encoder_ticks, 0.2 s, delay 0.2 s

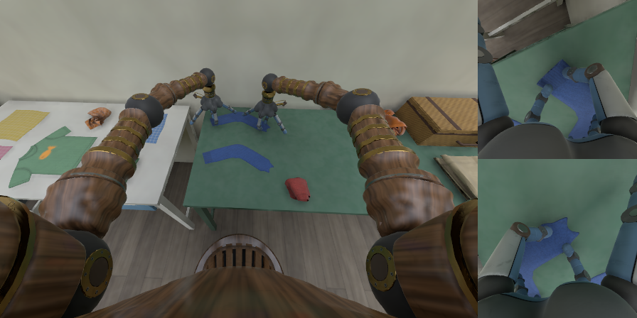R joints 21 83 -106 58 92 -73 -109, 853 -150 820, 0 0 -100, -84 54 0, 36, tips 0 -28 179, 146 0 158, 0 28 179, -146 0 157. L joints 14 79 -98 39 89 -76 -134, 902 164 819, 0 -1 -100, 94 35 0, 35, tips 0 28 179, 146 0 157, 0 -27 179, -146 0 157. Torso joints 312. Base. Head 0 56. Camera 111 0 1544, 55 0 -83, 1 -100 0
2285,2994,847,2711,3093,1219,805,36,0,-28,179,146,0,158,0,28,179,-146,0,157,2205,2951,935,2493,3066,1179,529,35,0,28,179,146,0,157,0,-27,179,-146,0,157,312,0,0,2048,2051,2686

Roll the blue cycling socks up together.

2280,2987,847,2698,3091,1221,798,36,0,-27,179,146,0,158,0,28,179,-146,0,157,2200,2947,936,2480,3065,1181,522,36,0,28,179,146,0,157,0,-28,179,-146,0,157,312,0,0,2048,2052,2686
